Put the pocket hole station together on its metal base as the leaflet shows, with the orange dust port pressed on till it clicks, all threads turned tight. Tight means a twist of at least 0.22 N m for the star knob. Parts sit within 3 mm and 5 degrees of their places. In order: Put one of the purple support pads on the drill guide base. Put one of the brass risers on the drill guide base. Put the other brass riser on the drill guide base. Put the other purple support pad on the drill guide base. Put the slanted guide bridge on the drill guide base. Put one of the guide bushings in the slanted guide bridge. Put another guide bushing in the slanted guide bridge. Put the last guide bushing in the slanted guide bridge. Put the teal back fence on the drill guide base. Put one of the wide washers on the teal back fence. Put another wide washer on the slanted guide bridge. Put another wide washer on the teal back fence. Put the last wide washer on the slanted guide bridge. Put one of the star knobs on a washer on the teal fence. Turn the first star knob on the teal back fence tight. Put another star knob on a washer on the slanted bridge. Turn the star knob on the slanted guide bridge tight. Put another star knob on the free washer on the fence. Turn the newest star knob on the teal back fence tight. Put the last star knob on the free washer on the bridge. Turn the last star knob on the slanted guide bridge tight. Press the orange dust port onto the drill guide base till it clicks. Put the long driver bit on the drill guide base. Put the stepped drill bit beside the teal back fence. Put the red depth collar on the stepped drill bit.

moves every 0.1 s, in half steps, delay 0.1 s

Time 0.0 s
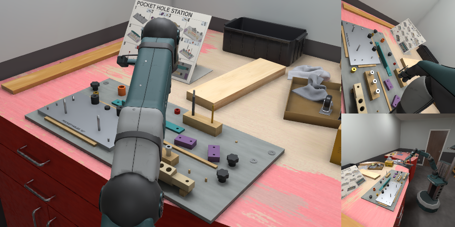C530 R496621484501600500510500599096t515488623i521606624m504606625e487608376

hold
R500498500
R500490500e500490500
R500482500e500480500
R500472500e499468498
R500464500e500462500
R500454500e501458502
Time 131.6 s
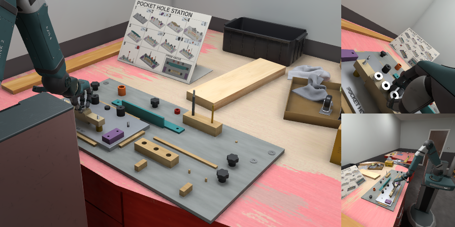C530 R429666555502597526533475591016t515530624i524560626m506561625e412542478

Rt500496500i500508499m501507500
Rm501502500
Ri499499500
hold
hold
R499488496
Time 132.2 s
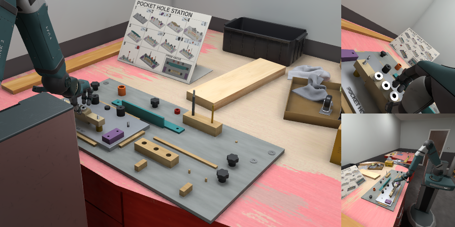C530 R429666555502597526533475591032t515524624i524570625m507570625e412542478

R496480495
R496482495
hold
hold
R501500502
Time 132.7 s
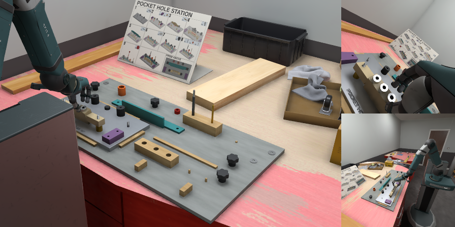C530 R429663554502597526533475591032t515524624i524570625m507570625e411541475

hold
hold
R517488507498504501500t500503500m500499500
R537480517497508503500t501513497i500495499m500495498
R569478529492516507500t500504499i500499500m500499500
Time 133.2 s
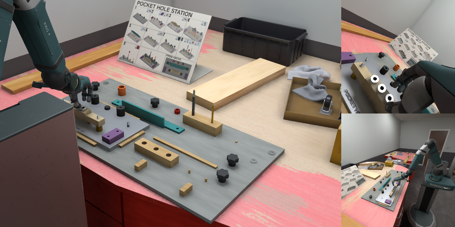C530 R431662555502597525534476591030t515525624i524570625m507569625e411540475

R594486540488520508500t501514496i499493498m500493498
R609492547487522511500t500499501i500500501m500501501
R614496548487522511500t501509498i500496499m500496499
R615502545487522511500t499495502i501502501m500501501
R614510543489522510500t499492502m500502501
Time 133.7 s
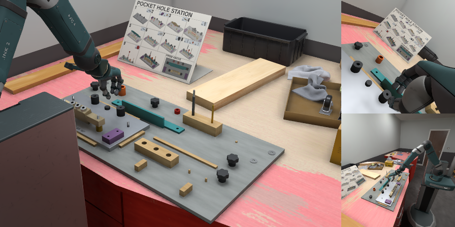C530 R454659565497599514552489585014t516536622i523565624m507565624e419544477

R609528541491520510500
R596546535492516507500
R565552522493510504500
R531548510497506503500
R511530502
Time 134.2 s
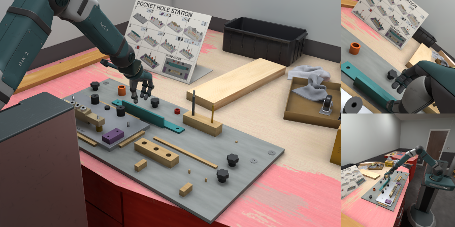C530 R476668574491599507563501578026t515527624i524567625m507567625e431557488

hold
hold
hold
R500508500
R500520500
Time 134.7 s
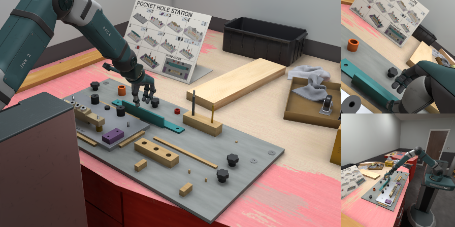C530 R477671574491599507564500577026t515527624i524567625m507567625e433560489

R500530500
R502534499
R502530499
R500522500
R500512500
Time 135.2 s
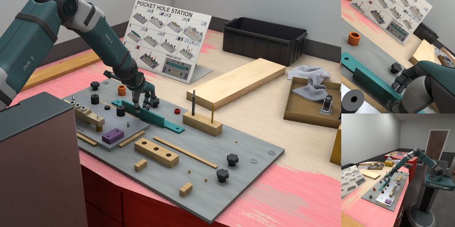C530 R477678574491599507564500577026t515527624i524567625m507567625e434563492

hold
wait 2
Rt500506500i500496500m500496500
hold
Rt500506500m500496500
Rt500505500i500496500m500496500
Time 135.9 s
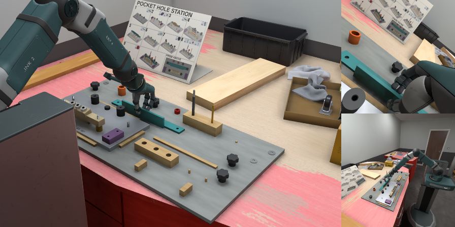C530 R477679574491599507564500577019t515530624i524564625m507565625e435564492

Rt500504500i500496500m500496500
Rt500504500m500496500
Rt500505500i500496500m500495500
Rt500505500i500496500m500495500
Rt500500499i500496500m500495500
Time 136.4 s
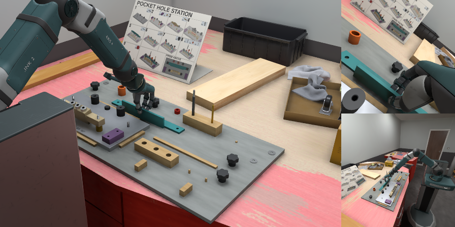C530 R477679574491599507564500577008t515536625i524559625m507559625e435564492

Rt500499499m499500500
Rt501509497i499498499m499497498
Rt502518495i498496498m499495497
Rt502523492i498493497m500492496
Rt502520493i498492497m500491496
